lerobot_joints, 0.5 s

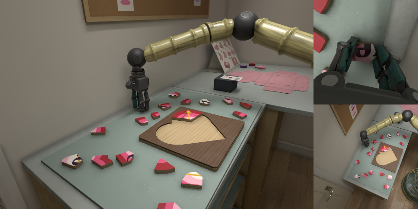R joints 112 24 56 70 118 75 -34, 927 -158 37, 0 0 -100, 94 -34 0, 47. Torso joints 521. Camera 409 546 417, 47 -78 -40, -86 -50 -4
{"j1.pos": 111.6, "j2.pos": 24.2, "j3.pos": 55.5, "j4.pos": 70.2, "j5.pos": 117.9, "j6.pos": 74.7, "j7.pos": -34.2, "grip.pos": 42, "t1.pos": 520.5}

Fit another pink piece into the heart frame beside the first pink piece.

{"j1.pos": 112.6, "j2.pos": 24.4, "j3.pos": 55.8, "j4.pos": 70.5, "j5.pos": 118.3, "j6.pos": 75.6, "j7.pos": -34.1, "grip.pos": 33, "t1.pos": 520.6}
